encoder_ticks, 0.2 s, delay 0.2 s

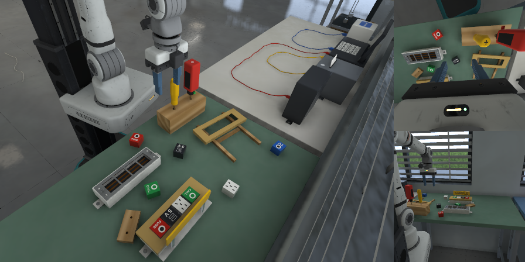R joints 18 -6 116 0 70 -2, 397 -110 229, 0 0 -100, 27 96 0, 60. Torso joints 372. Camera 690 -591 631, -25 64 -72, 90 43 7
2252,1978,3371,2046,2846,2026,60,372

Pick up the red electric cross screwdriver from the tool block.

2045,1937,3335,2054,2923,2252,60,372
